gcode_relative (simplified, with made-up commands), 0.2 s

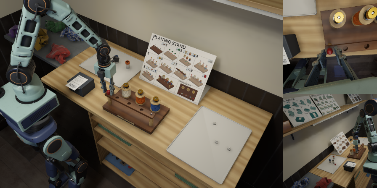R 333 -224 135, 0 0 -100, 20 -98 0, 33. Base. Camera -352 -980 1103, 56 43 -71, 60 -80 -1

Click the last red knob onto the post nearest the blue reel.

G91 G1 X1.3 Y2.5 Z17.9
